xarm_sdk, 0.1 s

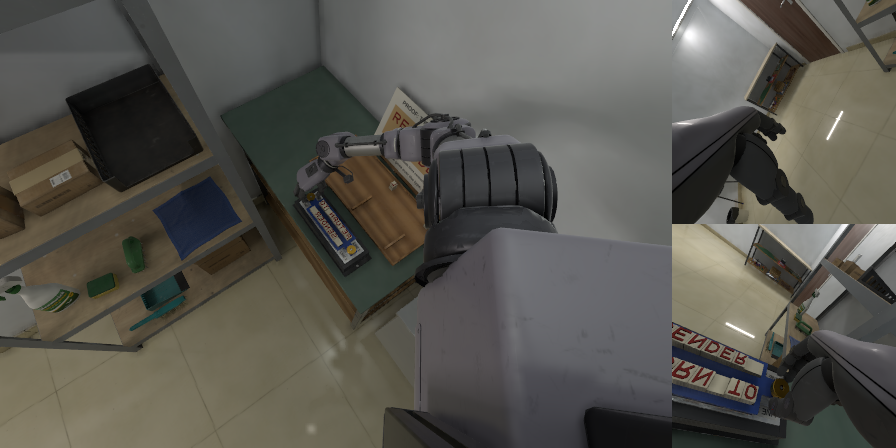R 307 -544 864, 4 1 -100, 88 47 4, 31, tips 15 24 124, 22 69 125, 5 69 125, -11 40 67, -27 38 60. L 276 280 933, -1 34 -94, -92 -37 -12, 96, tips 15 12 123, 26 -105 124, 5 -106 125, -16 -106 122, -40 -102 103. Base. Head -83 66. Camera 167 -59 1750, 5 -40 -91, -99 -12 0
right.set_servo_cartesian([307.4, -543.5, 863.5, 177.9, 0.5, 118.2])
right.set_gripper_position(271)
right.move_thumb(14.9, 23.8, 124.2)
right.move_index(22.5, 69.4, 125.0)
right.move_middle(5.0, 69.4, 125.0)
right.move_ring(-11.3, 40.1, 66.6)
right.move_little(-27.1, 37.9, 59.7)
left.set_servo_cartesian([276.3, 280.5, 932.5, -172.4, 18.3, -65.8])
left.set_gripper_position(850)
left.move_thumb(15.1, 12.0, 123.1)
left.move_index(25.9, -105.4, 124.4)
left.move_middle(5.0, -106.2, 125.3)
left.move_ring(-16.1, -106.2, 121.7)
left.move_little(-39.7, -102.0, 103.2)
base.move(0.0, 0.0, 0.0)
head.move(-83.0, 65.9)

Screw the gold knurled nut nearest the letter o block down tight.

right.set_servo_cartesian([307.4, -544.2, 861.5, 177.7, 0.1, 140.2])
right.set_gripper_position(268)
right.move_thumb(15.0, 24.0, 124.0)
right.move_index(22.6, 69.5, 125.0)
right.move_middle(5.0, 69.7, 125.1)
right.move_ring(-11.3, 40.2, 66.6)
right.move_little(-26.9, 38.0, 59.7)
left.set_servo_cartesian([276.3, 280.6, 932.6, -172.5, 18.3, -65.8])
left.move_thumb(15.0, 12.0, 123.1)
left.move_ring(-16.1, -106.4, 121.7)
base.move(0.0, 0.1, 0.0)
